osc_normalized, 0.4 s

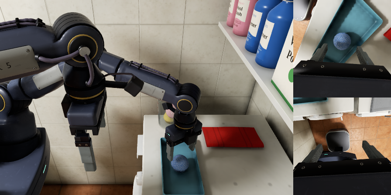R 430 -119 1200, 0 0 -100, 0 -100 0, 110. L 650 83 943, 0 0 -100, 87 50 0, 79. Camera 538 -469 1567, -1 81 -59, 100 0 0

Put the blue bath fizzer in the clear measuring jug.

[0.000, 0.000, 0.000, 0.000, 0.000, 0.000, -1.00, 0.003, 0.003, -0.178, 0.001, 0.000, 0.014, -0.44]
